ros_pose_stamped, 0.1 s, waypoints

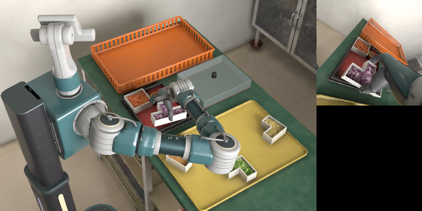R 435 -12 88, 0 1 -100, 33 94 1, 85, tips 16 -2 125, 23 98 126, 6 97 125, -10 43 56, -22 41 51. Base. Camera -368 -899 1338, 46 53 -72, 74 -67 -2
pose: {position: {x: 0.4354, y: -0.0124, z: 0.0883}, orientation: {x: 0.169, y: 0.986, z: 0.007, w: 0.001}}
gripper: {position: 0.0845}
thumb: {thumb_x: 0.0158, thumb_y: -0.0018, thumb_z: 0.1247}
index: {index_x: 0.0233, index_y: 0.0980, index_z: 0.1261}
middle: {middle_x: 0.0061, middle_y: 0.0973, middle_z: 0.1253}
ring: {ring_x: -0.0098, ring_y: 0.0425, ring_z: 0.0563}
little: {little_x: -0.0220, little_y: 0.0414, little_z: 0.0508}
base: {forward: 0.0000, left: 0.0000, turn_left: 0.000}

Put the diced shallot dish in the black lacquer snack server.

pose: {position: {x: 0.4262, y: 0.0035, z: 0.0842}, orientation: {x: 0.135, y: 0.991, z: 0.009, w: 0.000}}
gripper: {position: 0.0698}
thumb: {thumb_x: 0.0177, thumb_y: 0.0395, thumb_z: 0.1214}
index: {index_x: 0.0225, index_y: 0.0794, index_z: 0.1277}
middle: {middle_x: 0.0063, middle_y: 0.0775, middle_z: 0.1241}
ring: {ring_x: -0.0099, ring_y: 0.0419, ring_z: 0.0567}
little: {little_x: -0.0214, little_y: 0.0407, little_z: 0.0512}
base: {forward: -0.0001, left: -0.0006, turn_left: -0.001}
